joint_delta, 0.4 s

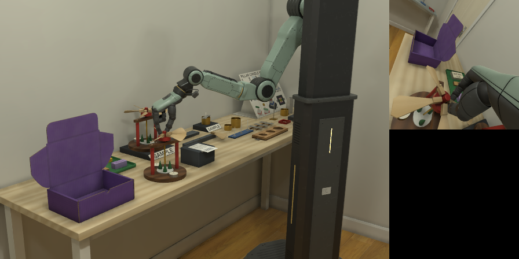R joints -90 23 87 -7 -71 7, 85 659 193, 4 4 -100, 14 99 4, 0, tips 19 42 149, 22 69 151, 8 54 76, -14 51 68. Torso joints 782. Base. Camera -1748 1265 735, 89 -36 -27, -38 -93 0

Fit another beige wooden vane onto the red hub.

R500500499500500500503t501497500i500503500m500500500r500500500 B500500500
